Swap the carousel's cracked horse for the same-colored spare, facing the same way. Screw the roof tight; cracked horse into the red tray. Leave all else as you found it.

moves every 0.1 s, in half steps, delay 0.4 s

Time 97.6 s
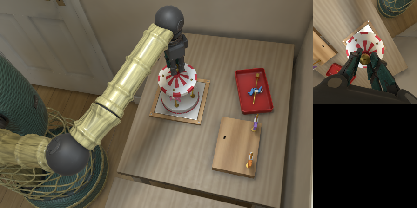C559 R483735422500600500464500593025e410698329

R501500502
R500500504
R500504504
R500506504
R499508503
R498508501
R500510500
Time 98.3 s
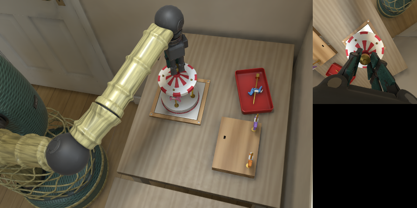C559 R483735423500600500464500593025e410698329

R501510502
R501510502
R501508502
R501508502
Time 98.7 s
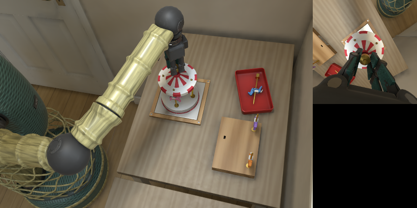C559 R483737423499600500464500593025e410698329

hold
R501500502
hold
hold
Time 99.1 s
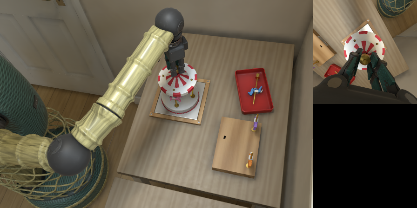C559 R483738423499600500464500593025e410699329

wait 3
R501502502500542500500
R501502502500588500500
R501502502500604500500
R501502502498604501500
R499502503498606501500
R499502503498604501500
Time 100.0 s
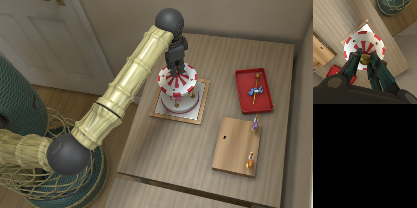C559 R483738423499600500475500597025e410698329

R499502503499604503500
R501504502499606503500
R499504503497604503500
R499504503497604503500
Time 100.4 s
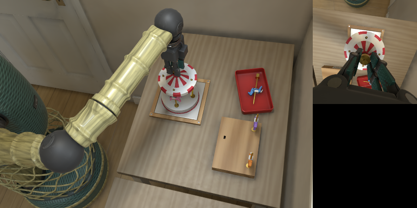C559 R483738423500600500552499585025e407692330

R499504503499606503500
R499504503499608503500
R499504503500608504500
R499504503500610504500
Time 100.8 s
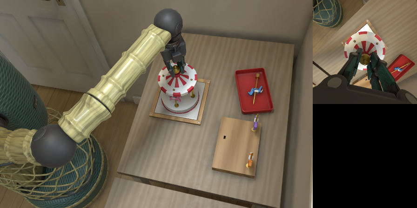C559 R483738423501600500597499523025e404686332

R499504503499610503500
R499504503499610503500
R497504503499610503500e478462529
R497504503499610503500
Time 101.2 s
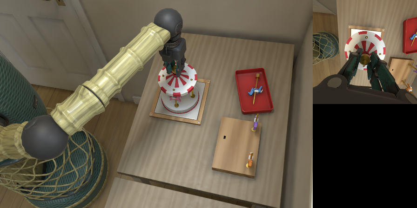C559 R483738423501600500589499455025e400679335

R497506503499608503500
R499506503499610503500
R500506504499610503500
R498506505497610503500e474464550
